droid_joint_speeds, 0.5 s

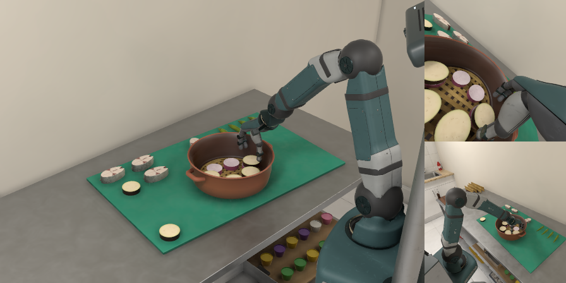R joints 27 14 123 6 0, 514 -210 86, 0 0 -100, 89 -45 0, 72, tips 15 3 125, 21 90 126, 4 89 126. Torso joints 586. Base. Camera -178 1218 1080, 43 -74 -52, -86 -50 0

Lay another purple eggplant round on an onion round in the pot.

[-0.36, 0.06, -0.39, 0.33, 0.00, 0.24, 0.000, 0.000, 0.000, 0.000, 0.000, 0.000, 0.000, 0.000, 0.000, 0.000, 0.000, 0.000, 0.000]
